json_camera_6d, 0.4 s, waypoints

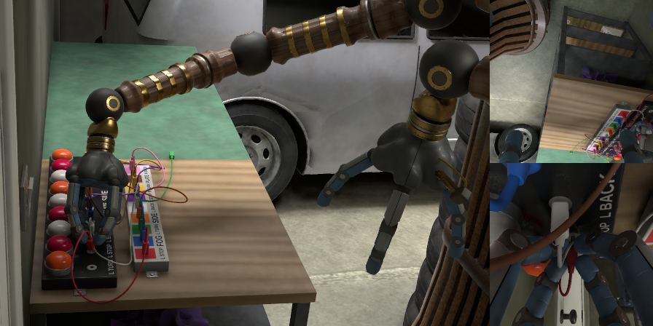R -323 154 1579, -6 98 -19, 76 -8 -65, 17, tips 0 -18 179, 17 0 179, 1 19 179, -19 -1 179. L 231 95 1199, -18 80 57, -36 49 -79, 195, tips 0 110 179, 110 0 179, 0 -110 179, -110 0 179. Base. Camera 885, 10 -90 -42
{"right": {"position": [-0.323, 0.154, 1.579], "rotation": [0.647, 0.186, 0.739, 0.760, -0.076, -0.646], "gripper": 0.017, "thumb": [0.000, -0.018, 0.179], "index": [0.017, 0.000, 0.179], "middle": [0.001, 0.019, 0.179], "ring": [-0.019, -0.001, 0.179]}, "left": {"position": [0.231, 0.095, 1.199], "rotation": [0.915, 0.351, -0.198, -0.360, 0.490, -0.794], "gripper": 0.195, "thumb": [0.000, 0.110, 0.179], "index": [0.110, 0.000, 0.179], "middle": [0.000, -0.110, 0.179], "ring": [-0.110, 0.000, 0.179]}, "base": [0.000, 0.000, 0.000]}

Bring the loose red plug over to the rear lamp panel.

{"right": {"position": [-0.323, 0.153, 1.588], "rotation": [0.653, 0.078, 0.753, 0.753, 0.037, -0.657], "gripper": 0.002, "thumb": [0.000, -0.018, 0.179], "index": [0.018, 0.000, 0.179], "middle": [-0.011, 0.004, 0.171], "ring": [-0.003, 0.010, 0.170]}, "left": {"position": [0.231, 0.096, 1.199], "rotation": [0.915, 0.351, -0.198, -0.360, 0.489, -0.794], "gripper": 0.195, "thumb": [0.000, 0.110, 0.179], "index": [0.110, 0.000, 0.179], "middle": [0.000, -0.110, 0.179], "ring": [-0.110, 0.000, 0.179]}, "base": [0.000, 0.000, 0.000]}
